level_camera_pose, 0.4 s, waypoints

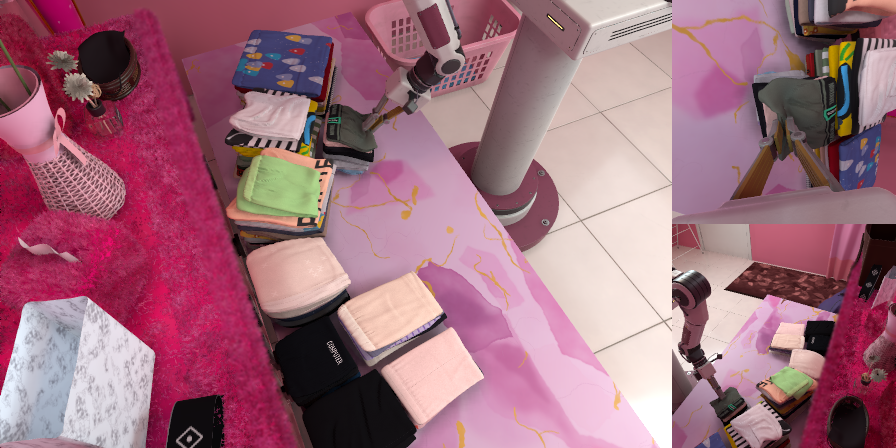R 57 915 880, -60 80 0, -80 -60 0, 7. Camera 1019, -3 85 53, 100 4 0
R514729470440580500420440500007

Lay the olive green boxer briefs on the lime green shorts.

R500687470440580500420440500004
